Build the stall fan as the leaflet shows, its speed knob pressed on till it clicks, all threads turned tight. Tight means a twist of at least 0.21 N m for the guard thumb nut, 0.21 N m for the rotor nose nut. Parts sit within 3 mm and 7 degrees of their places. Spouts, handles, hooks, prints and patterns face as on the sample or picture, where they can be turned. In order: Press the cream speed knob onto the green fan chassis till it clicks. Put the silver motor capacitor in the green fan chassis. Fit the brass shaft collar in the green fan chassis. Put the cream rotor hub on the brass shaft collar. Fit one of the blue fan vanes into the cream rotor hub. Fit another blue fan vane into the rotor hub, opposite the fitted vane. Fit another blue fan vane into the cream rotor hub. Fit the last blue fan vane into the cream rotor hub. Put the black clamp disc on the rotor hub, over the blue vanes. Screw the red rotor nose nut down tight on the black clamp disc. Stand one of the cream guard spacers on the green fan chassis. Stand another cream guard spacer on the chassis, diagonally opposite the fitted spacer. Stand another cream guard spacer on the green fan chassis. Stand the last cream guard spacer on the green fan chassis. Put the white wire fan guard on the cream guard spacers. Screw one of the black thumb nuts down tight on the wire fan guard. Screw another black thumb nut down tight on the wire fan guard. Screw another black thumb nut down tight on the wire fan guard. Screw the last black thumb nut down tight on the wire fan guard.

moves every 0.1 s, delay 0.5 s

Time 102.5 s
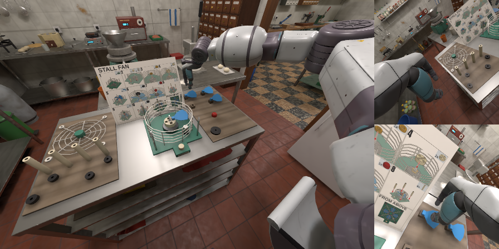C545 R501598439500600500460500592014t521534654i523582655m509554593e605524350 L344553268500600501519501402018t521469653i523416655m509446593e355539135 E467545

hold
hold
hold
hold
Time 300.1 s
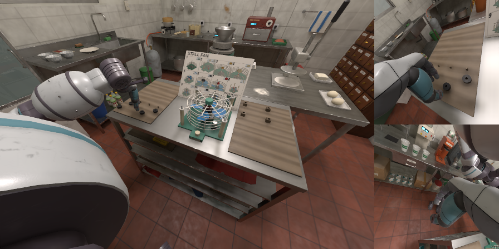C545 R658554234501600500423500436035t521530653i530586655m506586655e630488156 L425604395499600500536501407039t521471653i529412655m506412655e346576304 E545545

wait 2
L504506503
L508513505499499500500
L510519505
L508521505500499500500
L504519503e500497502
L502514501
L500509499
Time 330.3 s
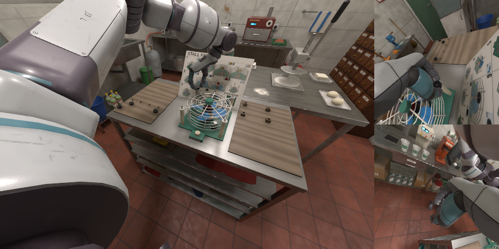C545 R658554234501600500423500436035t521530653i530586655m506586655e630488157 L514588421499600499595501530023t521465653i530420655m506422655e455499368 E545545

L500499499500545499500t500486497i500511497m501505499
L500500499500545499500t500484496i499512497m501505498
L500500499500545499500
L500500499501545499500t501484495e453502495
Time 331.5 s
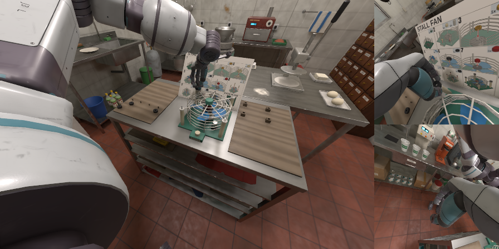C545 R658554234501600500423500436035t521530653i530586655m506586655e630488157 L515588421499600500531500405020t521463653i530423654m506422654e422495364 E545545

L499500500500536499500
L500500500499533499500
L500500501499531499500
L500500501499530498500
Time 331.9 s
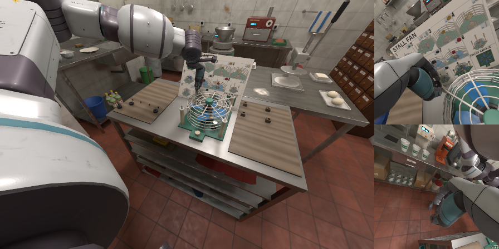C545 R658554234501600500423500436035t521530653i530586655m506586655e630488156 L515588421498600500467499406020t521462653i530423654m506422654e402504360 E545545

L500500500499530499500
L500500500499530499500e505514506
L500500501500532500500
L500500501500533500500
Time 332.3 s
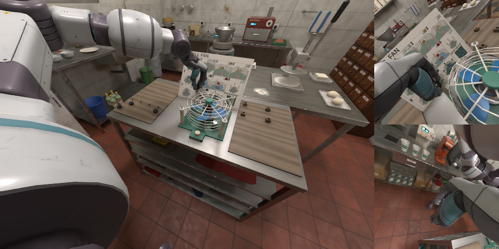C545 R658554234501600500423500436035t521530653i530586655m506586655e630488156 L514588420498600500424499435020t521463653i530423654m506422654e393510357 E545545

L500500501499535500500
L500500501499538500500
L500500501499541500500
L501500501499544500500
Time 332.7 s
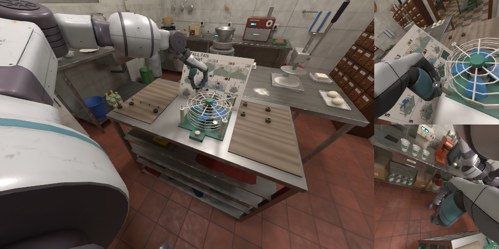C545 R658554234501600500423500436035t521530653i530586655m506586655e630488156 L514588420499600500404499474020t521463653i530423654m506423654e393515358 E545545

L501500501499545501500t501488497i499507498m500504499
L501500501500546501500t500497499i500502499m500501499
L501500501500544501500t500501500i501500500m500499500
L501500501500537502500i500500499
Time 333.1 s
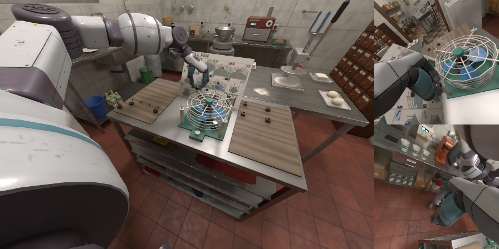C545 R658554234501600500423500436035t521530653i530586655m506586655e630488157 L513588420500600500404500527020t522463653i531423654m506423654e401517363 E545545

L501500500500528502500t499501500i500499500m500499500
L501500500500516502500m500498500
L500500500500503502500t498503500i500498500m500496500
L499500500500489502500t498504500i499495500m500494500
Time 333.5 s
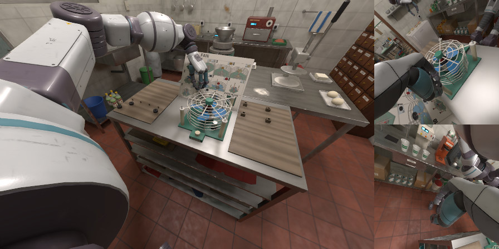C545 R658554234501600500423500436035t521530653i530586655m506586655e630488156 L513589420501600500440501580021t523464653i531422654m506422654e419516369 E545545

L499500499500478501500t499505500i499494500
L498500499500467500500t500502500i499496500
L498500499500460500500i500499500
L499500500500457499500t500499500
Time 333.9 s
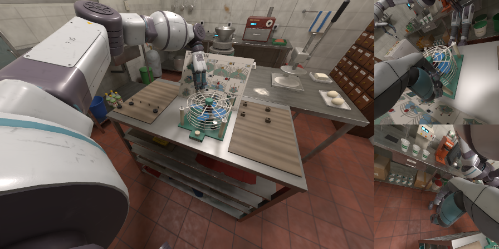C545 R658554234501600500423500436035t521530653i530586655m506586655e630488156 L513589421501600499470501595025t523466653i531420654m506420654e433516372 E545545

L500499499500457499500
L500499499500456499500
L500500499500457499500
L500500499500460499500
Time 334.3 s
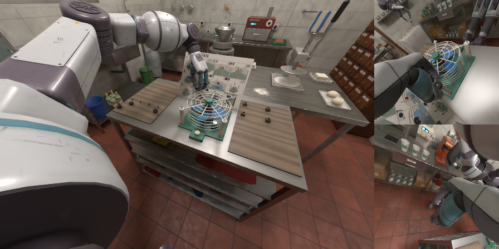C545 R658554234501600500423500436035t521530653i530586655m506586655e630488156 L513589420499600500438499578035t521470653i530414654m506415654e425516370 E545545

L500500499501463499500
L500499499501465499500e476500488
L501500499501467499500
L500500500501468499500
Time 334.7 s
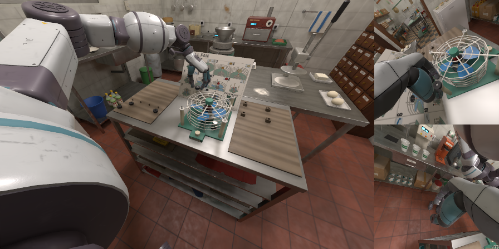C545 R658554234501600500423500436035t521530653i530586655m506586655e630488156 L513589420498600499404498526034t521469653i530415654m506415654e406516365 E545545

L501500500501469499500
L501500500500469500500e500492498
L501500499500469500500
L501500500501466500500e507493502
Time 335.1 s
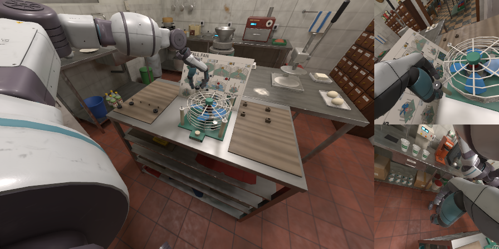C545 R658554234501600500423500436035t521530653i530586655m506586655e630488157 L514588420499600499404498473034t521469653i530415654m506415654e394515359 E545545

L501499501501464501500
L501500501501461501500
L501499500501458501500
L501500501501456501500e540476510
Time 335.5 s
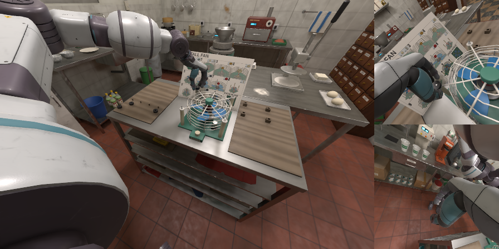C545 R658554234501600500423500436035t521530653i530586655m506586655e630488157 L514588421500600499425499433034t521469653i530415654m506415654e392512357 E545545

L501500501501456501500
L500500501500457502500
L500499501500457502500
L501500501500456502500
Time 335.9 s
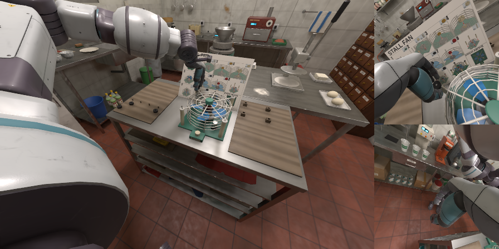C545 R658554234501600500423500436035t521530653i530586655m506586655e630488156 L515588421501600499470499405034t521469653i530415654m506415654e398506359 E545545

L501500501500457502500t500499500
L500500501500462502500t500496500i500504500m500504500
L500499500500470501500t500495500
L500500500500481501500i500504500m500504500
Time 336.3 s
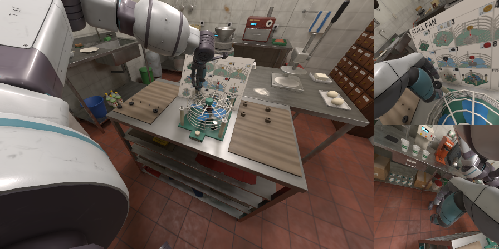C545 R658554234501600500423500436035t521530653i530586655m506586655e630488157 L515588421501600499532499405034t521469653i530415654m506415654e415497363 E545545

Lt500496500i500504500m500505500
L499500500t500497500i500499500
Lt500501500i500499500m500505500
Lt500497499i500503499m500500499
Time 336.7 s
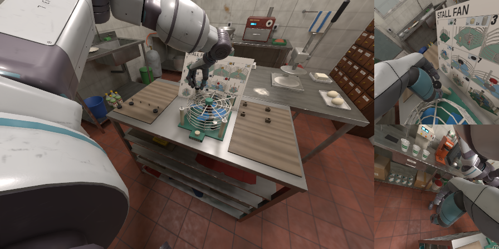C545 R658554234501600500423500436035t521530653i530586655m506586655e630488157 L515588421501600499579499438030t522467653i530417654m506417654e434493365 E545545

L500500500500508500500t501486496i499510498m500503498
L500500500500518500500t501481495i499513497m500504498e482502499
L500500499501529500500t501480494i499513496m500506498
L499500499501536500500t502477492i500515495m500507497
L499500499500540500500t503473491i500518494m501508497
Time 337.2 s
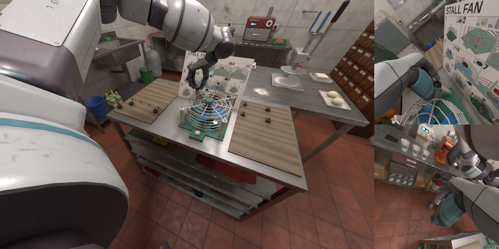C545 R658554234501600500423500436035t521530653i530586655m506586655e630488157 L515588421500600499585500448024t522464653i530418655m506422655e439493366 E545545

L499500499500541499500t503470489i500520493m501508497
L499500500500541499500t503467487i499522492m501509496
L499500500500541499500t503466486i499524491m501510496
L499500500499541499500t502466486
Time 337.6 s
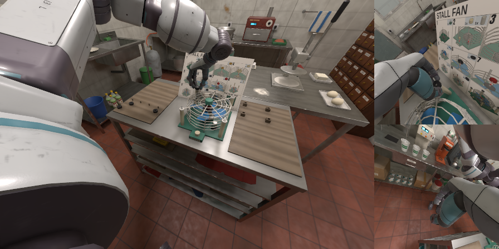C545 R658554234501600500423500436035t521530653i530586655m506586655e630488157 L515589421499600500570500429020t522462653i529420654m506423654e433493365 E545545

L499500500499542499500e456529491
L499500500500541499500
L499500500500540498500
L499500501499537498500e480513493
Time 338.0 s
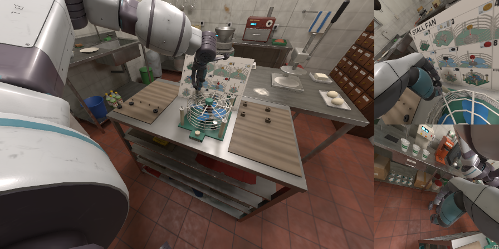C545 R658554234501600500423500436035t521530653i530586655m506586655e630488157 L515588421499600500519501402019t523461653i530421654m506424654e415497363 E545545

L499500501499534499500
L500500501500532499500
L500500501499531499500
L500500501499530499500
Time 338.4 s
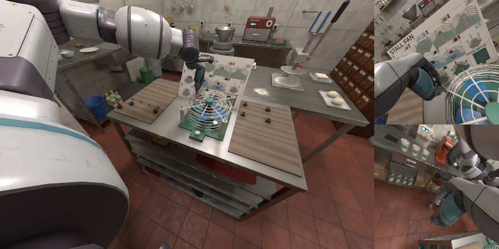C545 R658554234501600500423500436035t521530653i530586655m506586655e630488156 L514588420498600500460500408018t523461652i531421654m506423654e398507359 E545545

L500500501499531500500
L501500501499532500500
L501500501499530500500
L501499500499524499500t498467486
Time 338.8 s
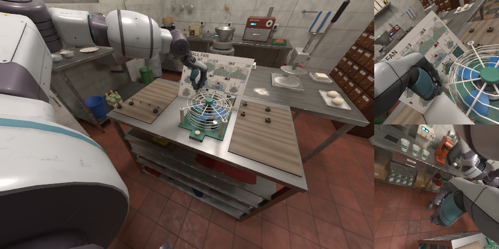C545 R658554234501600500423500436035t521530653i530586655m506586655e630488157 L514588420499600501420499440018t523461652i531421654m506424654e392512357 E545545

L501499500499518500500
L501499500499515500500
L501499500500514500500
L501499500500515500500
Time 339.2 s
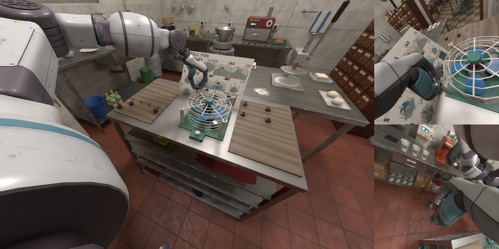C545 R658554234501600500423500436035t521530653i530586655m506586655e630488157 L513589420499600500402499482017t525460652i531421654m506424653e394515359 E545545

L501499500499515501500t496468487
L501499500499515501500
L501499500500515500500
L501499500500515500500
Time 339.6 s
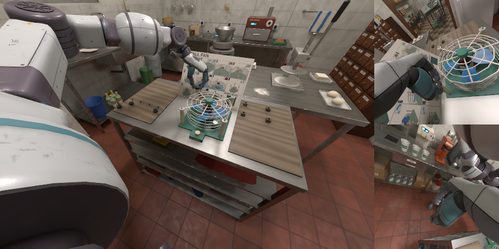C545 R658554234501600500423500436035t521530653i530586655m506586655e630488156 L513589420500600500401500511017t526460652i531421654m506425653e399516362 E545545

L501499500500515501500t495468487
L501499500500515501500
L501499499499515500500
L501499499499515500500t492469487
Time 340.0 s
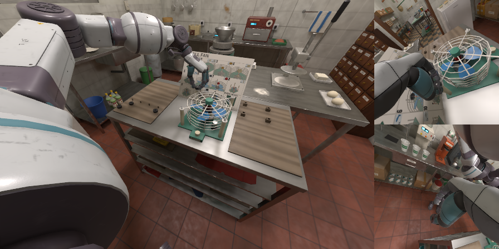C545 R658554234501600500423500436035t521530653i530586655m506586655e630488156 L513589420500600500405500532017t526460652i531421654m506425653e404516364 E545545

L501499499500515501500
L501499499500516501500
L501499499500516501500
L500499499500516500500t490469487
